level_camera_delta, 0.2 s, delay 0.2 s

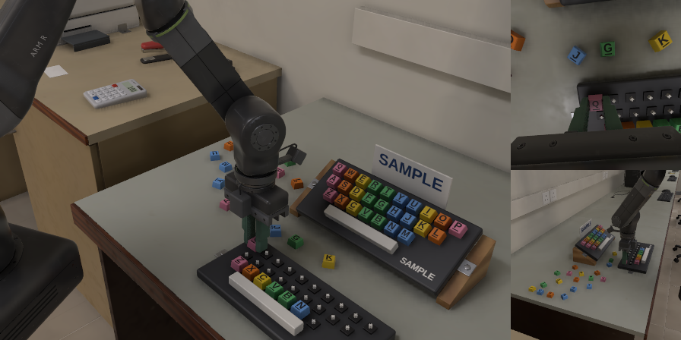R 2 617 756, 0 100 0, 67 0 -74, 20. Base. Camera 654, 0 53 85, 100 0 0

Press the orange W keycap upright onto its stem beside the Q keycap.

R500500500500500500515
